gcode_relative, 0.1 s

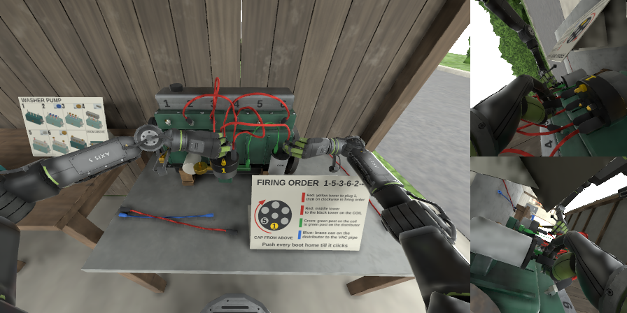R 607 -211 296, 65 75 -14, -74 66 14, 13, tips 13 32 124, 24 59 125, 6 61 126, -10 43 56, -22 42 51. L 538 41 353, 80 -48 -37, 53 85 4, 12, tips 14 -32 124, 25 -59 126, 6 -60 125, -10 -43 56, -22 -42 51. Base. Head 0 41. Camera 107 0 678, 75 0 -66, 0 -100 0

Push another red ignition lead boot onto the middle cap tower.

T1 G91 G1 X0.2 Y-0.4 Z-3.1 A0.1 B0.0 C0.0 S0.0
T2 G91 G1 X0.0 Y0.0 Z0.0 A0.0 B0.0 C0.0 S0.0
